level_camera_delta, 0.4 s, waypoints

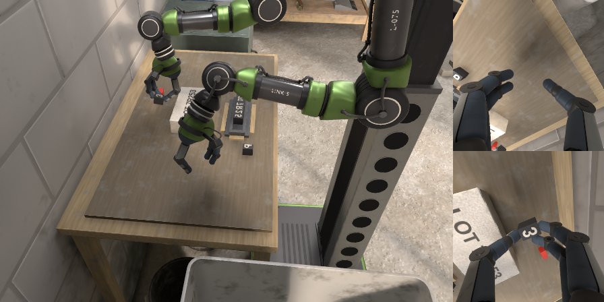R -221 703 1013, -29 96 0, -92 -28 27, 20, tips 0 -20 144, 12 23 147, -12 12 144. L -72 666 661, 0 100 0, -80 0 -60, 48, tips 0 33 146, 12 -32 146, -12 -33 147. Base. Camera 804, 0 69 73, 100 0 0

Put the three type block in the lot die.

R527492487514399504485t500507497i500487496m500499500 L500500500500500500501t500500500i500500500m500500500 B500500500
